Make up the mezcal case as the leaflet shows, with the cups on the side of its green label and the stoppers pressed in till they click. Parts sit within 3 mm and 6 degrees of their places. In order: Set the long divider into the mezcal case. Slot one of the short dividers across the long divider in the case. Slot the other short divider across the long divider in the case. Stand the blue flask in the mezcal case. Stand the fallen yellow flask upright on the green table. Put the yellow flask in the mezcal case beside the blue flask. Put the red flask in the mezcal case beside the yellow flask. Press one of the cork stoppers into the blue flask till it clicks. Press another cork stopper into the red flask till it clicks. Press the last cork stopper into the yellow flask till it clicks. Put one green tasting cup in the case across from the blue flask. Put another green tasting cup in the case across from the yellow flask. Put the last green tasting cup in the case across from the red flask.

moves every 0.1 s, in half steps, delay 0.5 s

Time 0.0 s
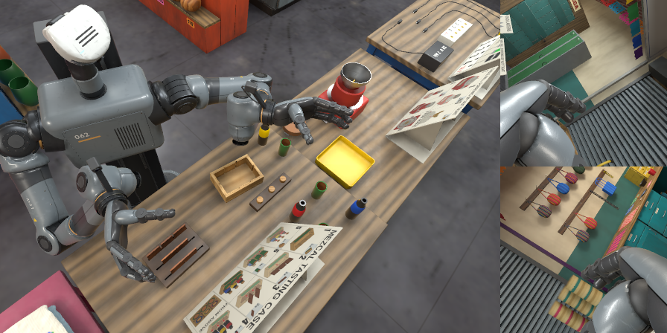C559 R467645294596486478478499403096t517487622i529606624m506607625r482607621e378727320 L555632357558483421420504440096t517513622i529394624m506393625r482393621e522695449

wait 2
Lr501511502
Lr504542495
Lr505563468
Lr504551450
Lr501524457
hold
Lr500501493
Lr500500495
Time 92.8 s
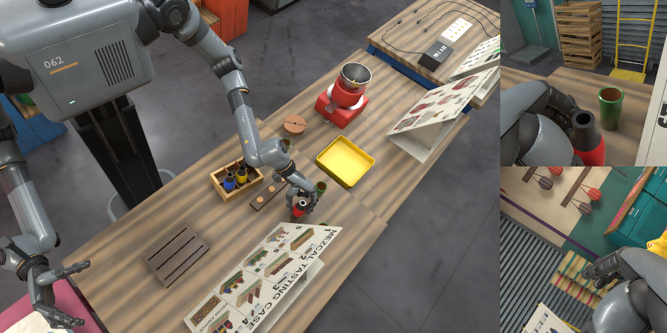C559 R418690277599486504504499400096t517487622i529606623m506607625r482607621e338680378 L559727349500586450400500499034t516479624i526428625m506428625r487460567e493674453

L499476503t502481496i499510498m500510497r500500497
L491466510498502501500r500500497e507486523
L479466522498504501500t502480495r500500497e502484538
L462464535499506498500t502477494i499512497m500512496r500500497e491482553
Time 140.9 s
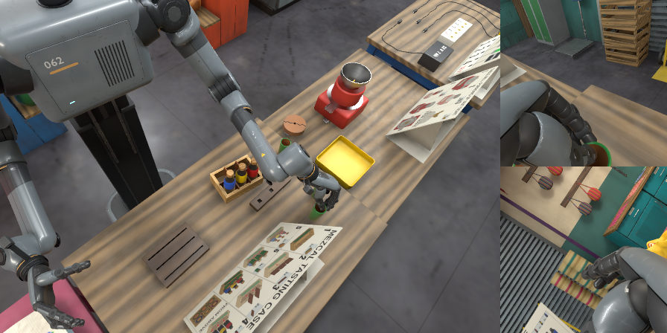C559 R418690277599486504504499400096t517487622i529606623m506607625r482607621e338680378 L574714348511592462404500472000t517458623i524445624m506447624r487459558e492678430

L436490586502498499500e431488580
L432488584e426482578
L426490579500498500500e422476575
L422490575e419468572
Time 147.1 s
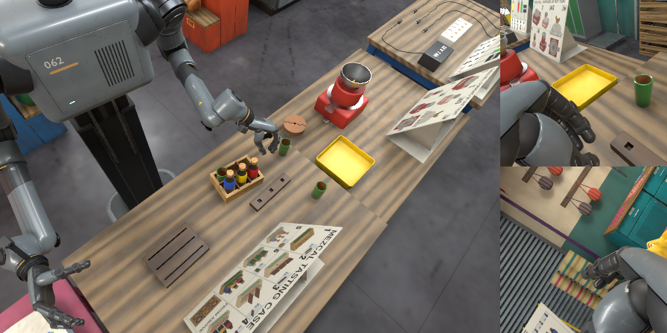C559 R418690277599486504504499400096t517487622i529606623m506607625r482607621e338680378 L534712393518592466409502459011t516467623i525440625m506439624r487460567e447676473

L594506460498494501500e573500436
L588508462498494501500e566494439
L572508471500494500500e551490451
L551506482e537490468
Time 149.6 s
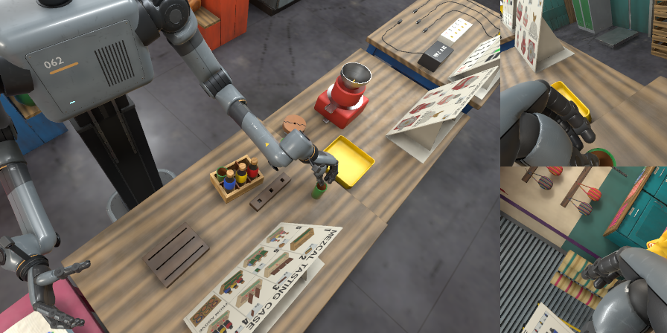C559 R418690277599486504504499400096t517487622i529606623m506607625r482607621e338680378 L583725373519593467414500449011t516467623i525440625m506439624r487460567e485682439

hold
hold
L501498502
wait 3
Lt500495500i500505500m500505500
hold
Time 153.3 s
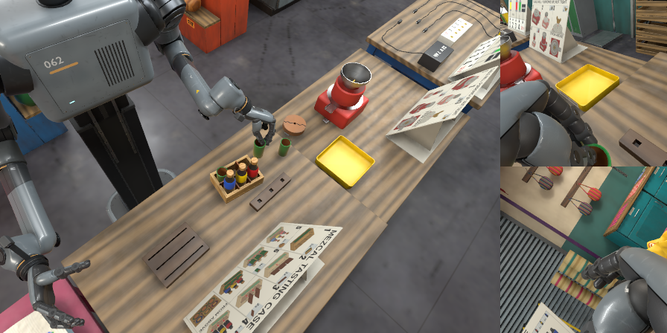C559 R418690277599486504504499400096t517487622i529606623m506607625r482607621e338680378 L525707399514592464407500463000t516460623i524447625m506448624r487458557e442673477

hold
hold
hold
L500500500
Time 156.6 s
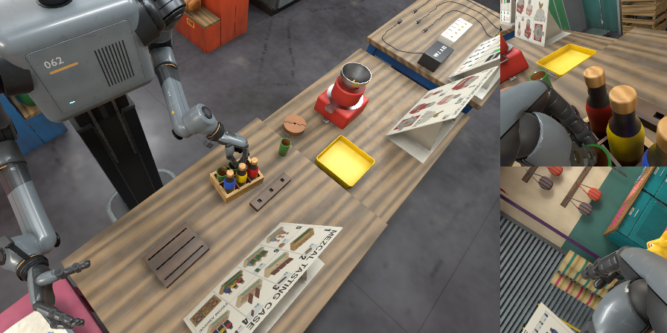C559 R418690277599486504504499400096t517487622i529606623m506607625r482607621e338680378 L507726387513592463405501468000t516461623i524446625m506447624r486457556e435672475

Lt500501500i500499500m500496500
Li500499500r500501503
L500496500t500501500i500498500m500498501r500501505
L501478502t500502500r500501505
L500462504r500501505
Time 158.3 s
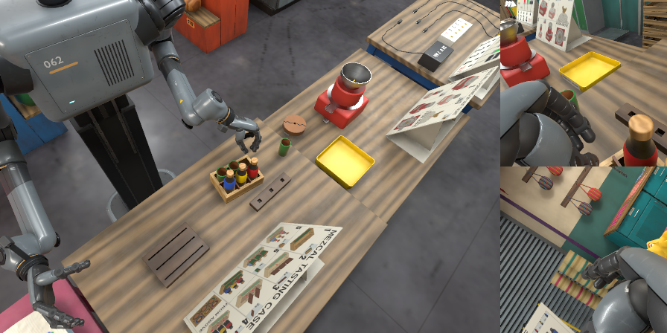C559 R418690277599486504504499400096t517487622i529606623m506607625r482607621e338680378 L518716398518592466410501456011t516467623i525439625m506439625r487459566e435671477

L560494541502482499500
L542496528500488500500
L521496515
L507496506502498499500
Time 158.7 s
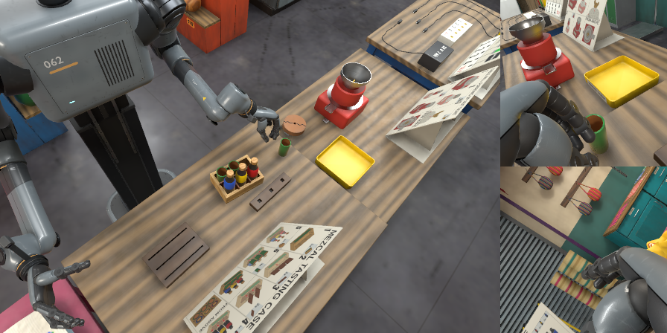C559 R418690277599486504504499400096t517487622i529606623m506607625r482607621e338680378 L536715410522593470420500440011t516467623i525439625m506439625r487459567e441675473

hold
hold
L504526494
L508550488
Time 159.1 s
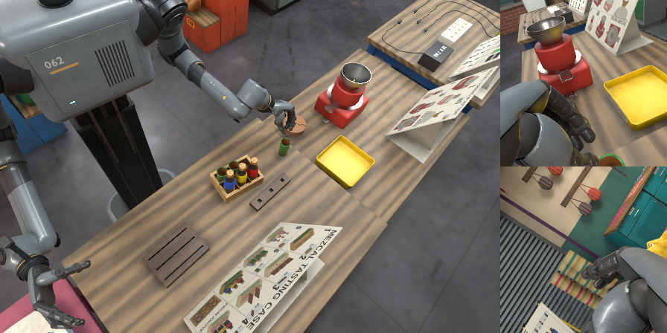C559 R419690277599486504504499400096t517487622i529606623m506607625r482607621e338680378 L550714419526593473429499429011t516467623i525439625m506439625r487459567e448678470

L510556487e508506488
L508552488e510504492
L506542493
L503530497
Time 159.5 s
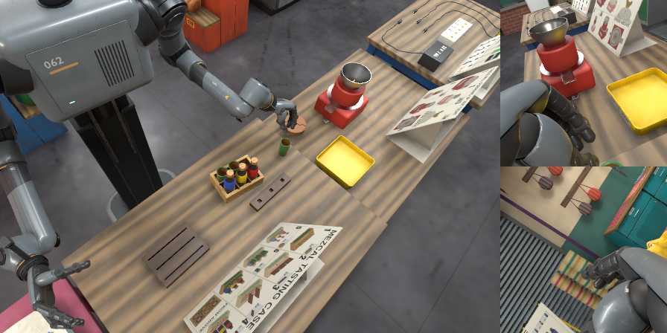C559 R418690277599486504504499400096t517487622i529606623m506607625r482607621e338680378 L551713420526593474430500429011t516467623i525439625m506439625r487459567e449678470

L501516497
hold
hold
hold
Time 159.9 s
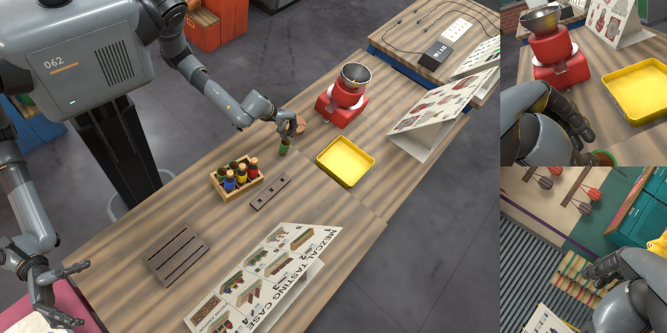C559 R418690277599486504504499400096t517487622i529606623m506607625r482607621e338680378 L553724417526593474430500429011t516467623i525439625m506439625r487459567e451680468

Lt501496500i500505500m500505500
hold
Li499506500m500506500
Lt500497501i499506500m500506500
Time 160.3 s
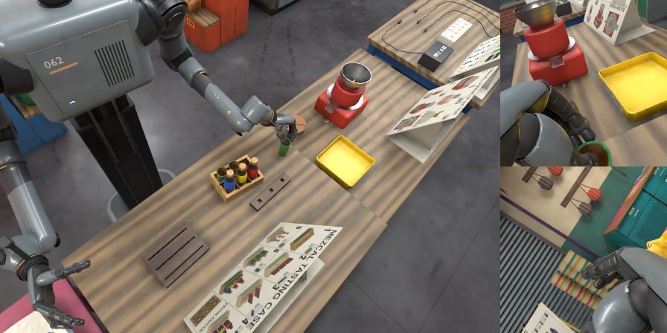C559 R418690277599486504504499400096t517487622i529606623m506607625r482607621e338680378 L553728417526593474430500429011t516467623i525439625m506439625r487459567e451680466

Lt500497501
Lt500496500
L500492500t500496498i500504498m500502498
L497478499t501489496i499507497m500506497r500500498
L488468492t502482492i499510496m500509495r500500497
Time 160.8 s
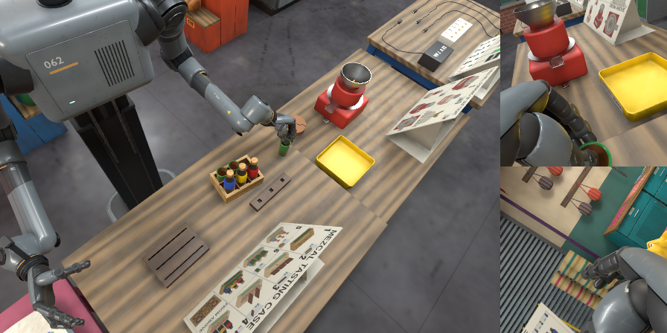C559 R418690277599486504504499400096t517487622i529606623m506607625r482607621e338680378 L553728417526593474430500429002t517463623i524444625m506445625r487459567e451680467

L470468484501504502500t503480492i499510496m500509495
L448466474501508502500r500500497e477492512
L431460463500510500500i499511496r500500497e467490514
L420456457500512500500m500508496e461490509
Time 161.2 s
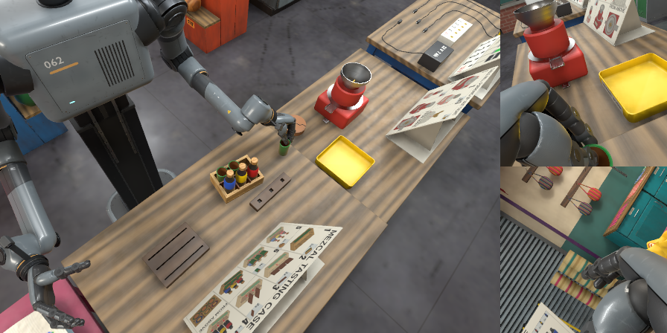C559 R418690277599486504504499400096t517487622i529606623m506607625r482607621e338680378 L553727417526593474430500429000t517462624i524448625m506448625r487459566e451680467

L414458453500512500500r500500497e462490507
L415464450500512500500e465490505
L417470450498512501500e469490504
L427478454498512501500r500499498
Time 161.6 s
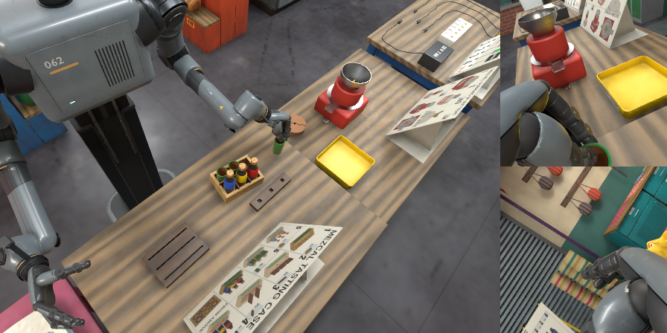C559 R419690277599486504504499400096t517487622i529606623m506607625r482607621e338680378 L545720412525593474427500432000t517461623i524448625m506449624r487459563e448679468

L446488462e493496503
L466496475501506502500e509498505
L487500488r500499498e509500505
L497502497e503500503
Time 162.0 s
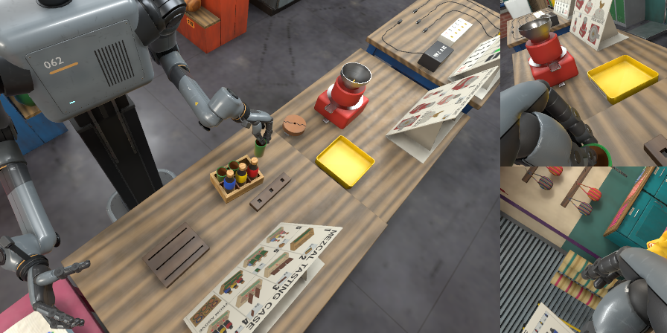C559 R418690277599486504504499400096t517487622i529606623m506607625r482607621e338680378 L527711402523593472421501439000t517461623i524448625m506449624r487459559e439677469

hold
hold
L502512499497500499500
L505526496497500497500
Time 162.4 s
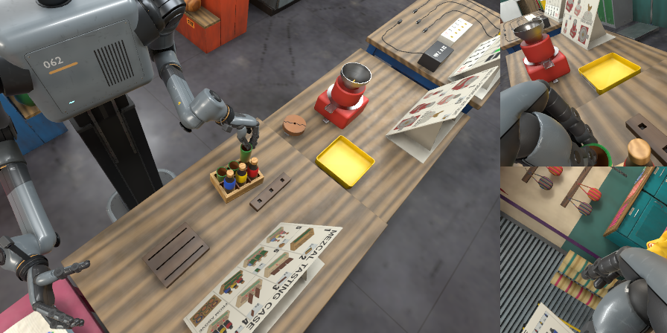C559 R418690277599486504504499400096t517487622i529606623m506607625r482607621e338680378 L516709395521593471418501443000t517461623i524448625m506449624r487458558e437676470

L504532498
L502532499
L500538500
L500544500
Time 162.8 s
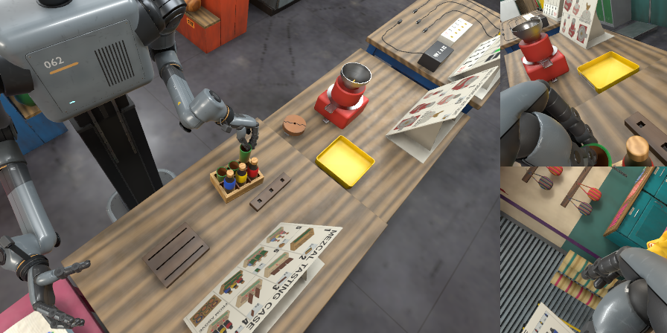C559 R418690277599486504504499400096t517487622i529606623m506607625r482607621e338680378 L516709395521593470418500443000t517461623i524448625m506449624r486458556e438676471

L498544501e504500505
L500538500
L500528500
L500518500
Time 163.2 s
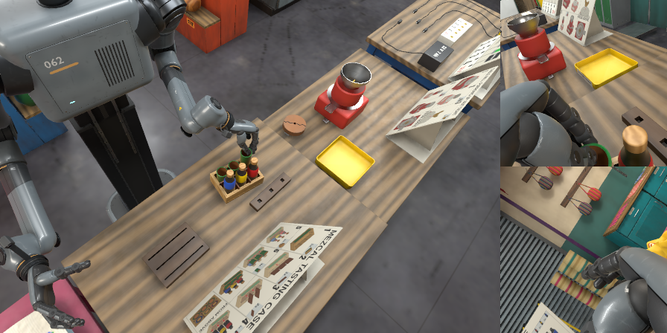C559 R418690277599486504504499400096t517487622i529606623m506607625r482607621e338680378 L517716394522593469418500443000t517461623i524448625m506449624r486458556e437676471

hold
hold
hold
hold
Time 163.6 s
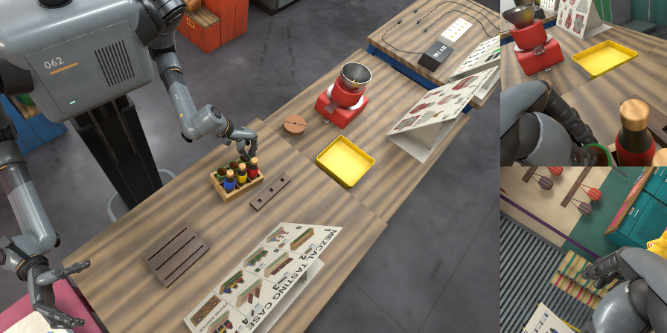C559 R418690277599486504504499400096t517487622i529606623m506607625r482607621e338680378 L517725394522593469418500443000t517461623i524448625m506449624r486458556e438676471

L501498502
hold
L501500502
hold
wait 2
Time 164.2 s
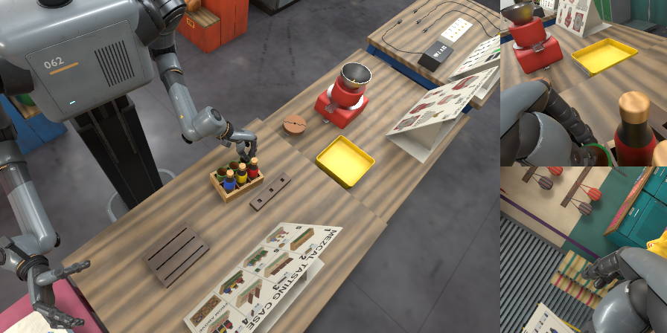C559 R418690277599486504504499400096t517487622i529606623m506607625r482607621e338680378 L517727394522592469418500443000t517461623i524448625m506449624r486458556e438676471

L500502500t502490497i500506498m500504499
Lt500499500i500501500m500501500
L500502500t500501500i500499500m500499500
Lt500501500i500498500m500498500
Lt500502499i500496500m500497499
L500498500t500502500m500497500
L500478500t500505500i501493500m500493500r500501504
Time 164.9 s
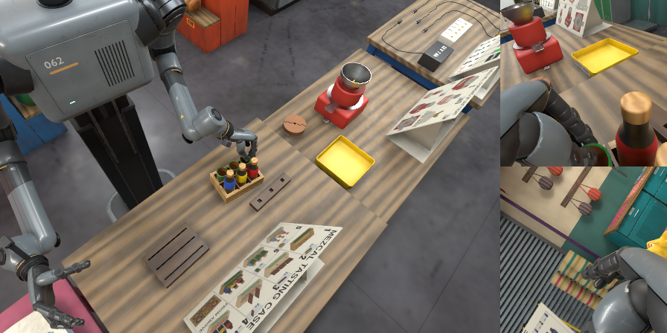C559 R418690277599486504504499400096t517487622i529606623m506607625r482607621e338680378 L517727395522592469418500443000t517461623i524448625m506449625r486458556e438676471

L500456500t500504500i500495499r500502506
L500442500t500501500i500497499r500503507e502498504
L500440500r500501506
L500450500t500499500r500500504
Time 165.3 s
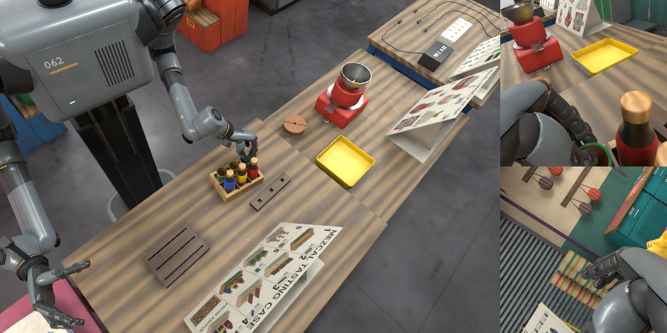C559 R418690277599486504504499400096t517487622i529606623m506607625r482607621e338680378 L517727395522593469418500443001t517464623i524445625m506446624r486458556e437676471

L501462502r500499503
L500478500
Lr500500501
L500500500
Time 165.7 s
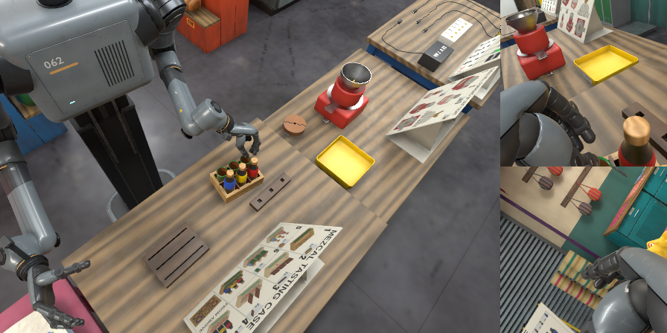C559 R418690277599486504504499400096t517487622i529606623m506607625r482607621e338680378 L517717395522592469418500443010t517467623i525440624m506440624r487460563e437675471

hold
L501498502t500504500i500497500m500497500
L500480500t500509500i501491500m500491500
L500462500t500514500i501486500m500486500
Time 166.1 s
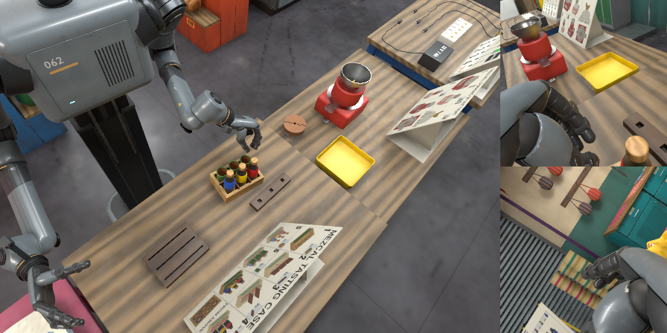C559 R418690277599486504504499400096t517487622i529606623m506607625r482607621e338680378 L517711395522593469418500443010t517466623i525440624m506440624r487460566e437676471

L500448500t500517500i502483500m500483500e509504494
L500444500t500516500i501485500m500485500e512506493
L500452500m500490500e511508491
L500466500
L500482500
hold
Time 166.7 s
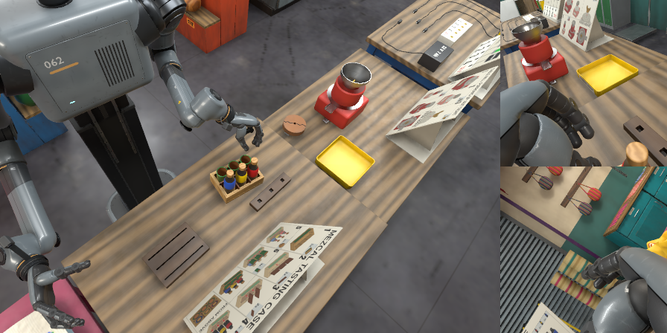C559 R418690277599486504504499400096t517487622i529606623m506607625r482607621e338680378 L517707395522592469418500443026t517474623i525432624m506432624r487460567e437676470

hold
hold
hold
hold
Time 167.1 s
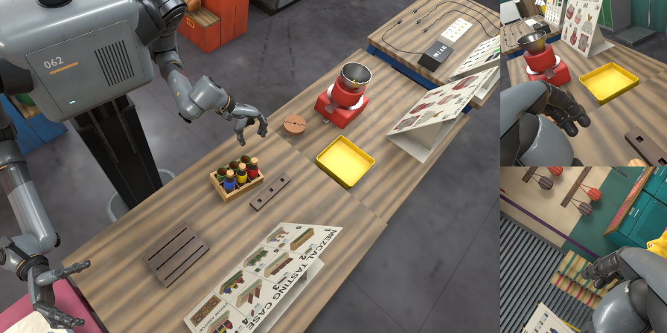C559 R418690277599486504504499400096t517487622i529606623m506607625r482607621e338680378 L517696395522592469418500443056t517489623i527417624m506417624r487460567e439677469

hold
hold
hold
hold
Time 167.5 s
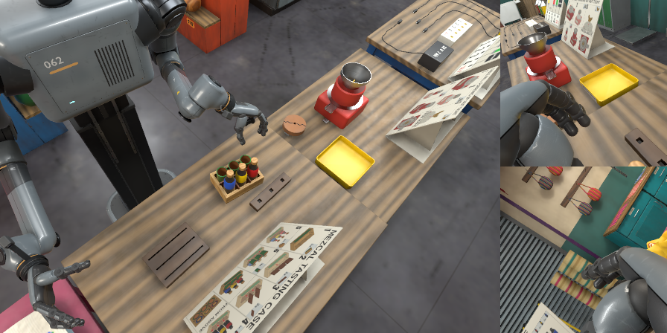C559 R418690277599486504504499400096t517487622i529606623m506607625r482607621e338680378 L517696395522593469418500443057t517490623i527417624m506416624r487460567e439678469

hold
hold
hold
hold
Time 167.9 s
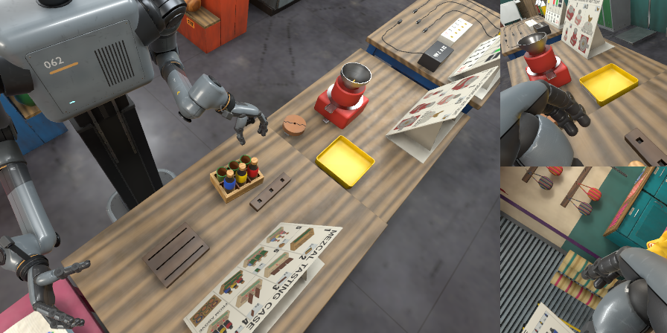C559 R418690277599486504504499400096t517487622i529606623m506607625r482607621e338680378 L517696395522592469418500443057t517490623i527417624m506416624r487460567e439678469

done
